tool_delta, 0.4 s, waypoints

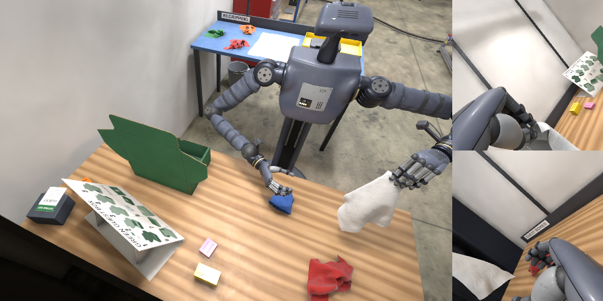R 276 763 485, 95 4 -31, -31 0 -95, 60, tips 15 9 124, 21 85 125, 4 84 125, -12 85 122, -27 86 109. L 526 559 372, -55 79 -28, 70 62 36, 0, tips 14 -36 125, 21 -50 126, 2 -50 127, -13 -47 122, -28 -49 109. Base. Camera 962, 2 76 65, 100 -2 0

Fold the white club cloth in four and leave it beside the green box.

R499501500500500500499t500500500i500500500m500500500r500500500l500500500 L500500501t506458478i498522489m503513493l500500500 B500500500
